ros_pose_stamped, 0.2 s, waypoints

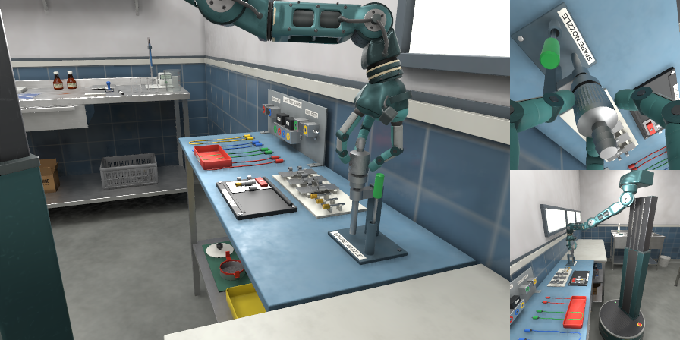R 384 -465 189, 1 28 -96, 4 96 28, 44, tips 0 -31 152, 26 15 152, -25 15 152. Base. Camera -304 -742 406, 74 59 -32, 62 -79 0
pose: {position: {x: 0.3838, y: -0.4646, z: 0.1891}, orientation: {x: 0.019, y: 0.989, z: 0.143, w: 0.003}}
gripper: {position: 0.0436}
thumb: {thumb_x: 0.0000, thumb_y: -0.0308, thumb_z: 0.1518}
index: {index_x: 0.0264, index_y: 0.0153, index_z: 0.1521}
middle: {middle_x: -0.0251, middle_y: 0.0145, middle_z: 0.1517}
base: {forward: 0.0000, left: 0.0000, turn_left: 0.000}

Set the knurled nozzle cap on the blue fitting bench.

pose: {position: {x: 0.3831, y: -0.4648, z: 0.1890}, orientation: {x: 0.229, y: 0.963, z: 0.140, w: 0.033}}
gripper: {position: 0.0461}
thumb: {thumb_x: 0.0000, thumb_y: -0.0324, thumb_z: 0.1521}
index: {index_x: 0.0271, index_y: 0.0159, index_z: 0.1523}
middle: {middle_x: -0.0265, middle_y: 0.0160, middle_z: 0.1523}
base: {forward: 0.0002, left: 0.0000, turn_left: 0.000}
